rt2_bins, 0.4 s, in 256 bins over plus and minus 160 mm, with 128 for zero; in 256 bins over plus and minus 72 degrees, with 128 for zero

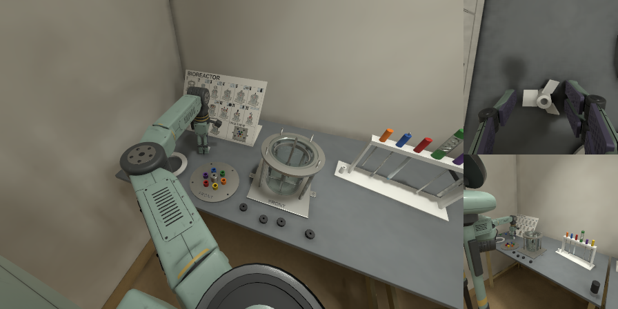R 763 379 802, -1 0 -100, -95 -31 1, 64. Base. Head 22 45. Camera 232 30 1351, 66 26 -70, 37 -93 0

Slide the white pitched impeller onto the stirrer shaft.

0 128 128 128 128 128 128 203 128 128 128 128 128
